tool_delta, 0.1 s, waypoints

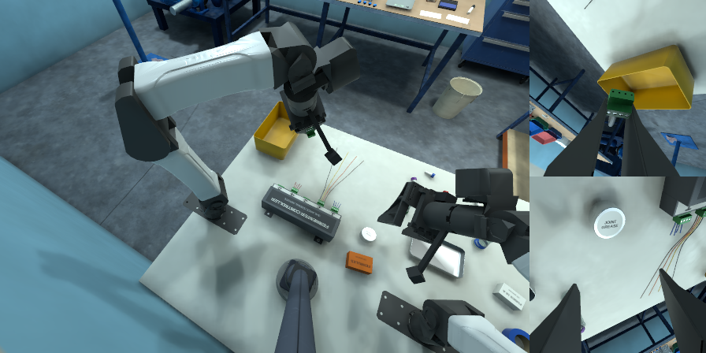R 320 534 186, -19 85 49, -88 -37 29, 75. L 111 410 392, 19 81 55, -92 34 -19, 19. Camera 631, 0 85 53, 100 0 0

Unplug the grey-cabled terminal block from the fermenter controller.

L500501498496499494490
